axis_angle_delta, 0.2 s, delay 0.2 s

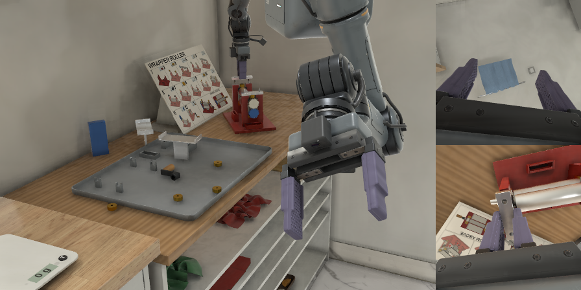R 57 -816 1021, 0 0 -100, -8 100 0, 19. L 161 702 1208, 19 82 -54, -77 47 44, 94. Base. Camera 331 1212 1499, -8 -93 -35, -99 10 -4

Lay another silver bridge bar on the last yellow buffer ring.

right position: 0.0 0.1 -2.0; rotation: -0.42 0.41 -0.81 0.1; gripper: 0.0
left position: 0.0 0.0 0.0
base: 0.0 0.0 0.0
